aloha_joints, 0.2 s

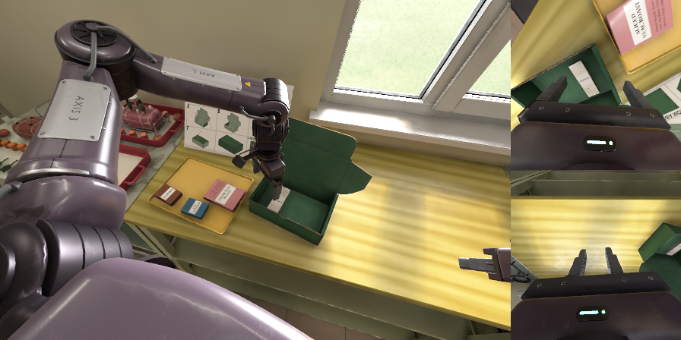R joints 114 77 -103 129 -77 0 122, 439 -272 1059, 33 12 -94, -34 94 0, 35. L joints 112 42 -121 104 -70 11 119, 477 206 969, 0 0 -100, 52 85 0, 108. Torso joints 768. Base. Head 30 49. Camera 123 38 1476, 57 33 -75, 50 -87 0
[1.947, 0.732, -2.119, 1.822, -1.218, 0.195, 2.070, 0.98, 1.985, 1.352, -1.792, 2.246, -1.352, -0.002, 2.124, 0.32, 0.768, 0.000, 0.000, 0.000, 0.522, 0.852]

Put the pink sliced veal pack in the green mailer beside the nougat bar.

[1.956, 0.769, -2.147, 1.843, -1.205, 0.182, 1.902, 0.98, 1.985, 1.351, -1.792, 2.245, -1.352, -0.002, 2.124, 0.32, 0.768, 0.000, 0.000, 0.000, 0.519, 0.852]
